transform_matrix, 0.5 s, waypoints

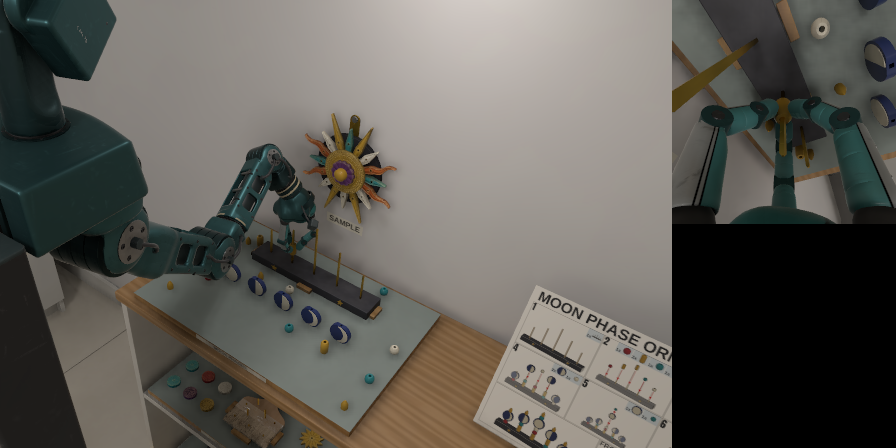R 617 31 101, 0 0 -100, -51 86 0, 11, tips 0 -15 151, 12 7 152, -12 7 152. Base. Camera -302 -552 952, 72 37 -58, 50 -86 8
matrix: -0.860 -0.511 -0.004 0.617 -0.511 0.860 0.002 0.031 0.002 0.003 -1.000 0.101; gripper: 0.011; thumb: 0.000 -0.015 0.151; index: 0.012 0.007 0.152; middle: -0.012 0.007 0.152
base: 0.000 0.000 0.000

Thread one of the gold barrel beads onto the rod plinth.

matrix: -0.860 -0.511 0.000 0.617 -0.511 0.860 0.002 0.031 -0.001 0.002 -1.000 0.071; gripper: 0.016; thumb: 0.000 -0.018 0.152; index: 0.014 0.008 0.152; middle: -0.014 0.008 0.152
